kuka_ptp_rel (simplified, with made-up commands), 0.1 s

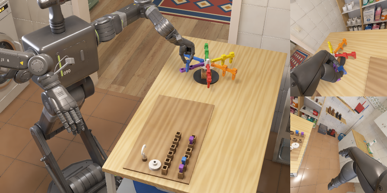R joints -14 135 31 114 106 -55 49, 431 -256 378, 0 0 -100, 100 0 0, 96, tips 15 -12 123, 21 106 124, 4 106 125, -13 107 122, -28 104 102. L joints 106 107 -101 134 52 -95 101, 286 510 193, 15 -5 -99, -27 -96 1, 4, tips 15 -35 124, 16 -62 125, 7 -45 62, -10 -43 56, -22 -42 51. Torso joints 374. Base. Camera 1416 -774 1352, -58 51 -63, 68 73 -3

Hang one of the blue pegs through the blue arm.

L: PTP_REL {A1 -0.52, A2 2.05, A3 1.44, A4 -1.89, A5 -0.33, A6 -1.20, A7 -0.02}
L: GRIP(0.0)
